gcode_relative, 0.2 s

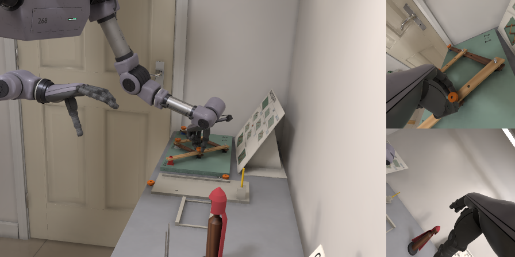R 351 -149 346, 70 8 -71, 60 48 64, 96, tips 15 -12 123, 26 105 124, 5 106 125, -16 106 122, -40 102 103. L 347 496 66, -1 0 -100, 84 -54 -1, 22, tips 15 -28 124, 22 -65 126, 5 -65 126, -11 -40 66, -27 -38 60. Base. Camera 1070 -998 690, -43 85 -31, 88 47 6

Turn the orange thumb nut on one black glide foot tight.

T2 G91 G1 X-0.5 Y0.2 Z-0.2 A0.0 B0.0 C-15.3 S5.0
T2 M100 (thumb) 1.5 -11.4 -3.9
T2 M100 (index) -0.8 4.8 -2.3
T2 M100 (middle) 0.0 4.0 -2.7
T2 M100 (ring) 0.0 0.0 -2.1
T2 M100 (little) 0.0 0.0 -2.1
